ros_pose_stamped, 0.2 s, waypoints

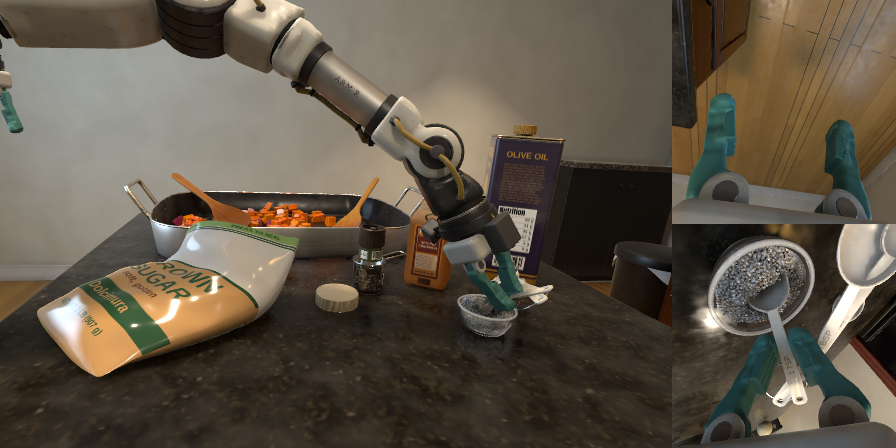R -12 -813 60, -25 -51 -83, 49 -80 34, 8. L 399 -50 206, 0 0 -100, 0 100 0, 72. Camera -403 -517 246, 95 -19 -25, -18 -98 6
right_pose: {position: {x: -0.0124, y: -0.8128, z: 0.0599}, orientation: {x: 0.930, y: 0.219, z: -0.186, w: 0.229}}
right_gripper: {position: 0.0079}
left_pose: {position: {x: 0.3991, y: -0.0504, z: 0.2061}, orientation: {x: 0.000, y: -1.000, z: -0.001, w: 0.001}}
left_gripper: {position: 0.0720}

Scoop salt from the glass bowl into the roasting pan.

right_pose: {position: {x: -0.0177, y: -0.8142, z: 0.0619}, orientation: {x: 0.945, y: 0.205, z: -0.115, w: 0.226}}
right_gripper: {position: 0.0000}
left_pose: {position: {x: 0.3992, y: -0.0504, z: 0.2062}, orientation: {x: 0.000, y: -1.000, z: 0.000, w: 0.000}}
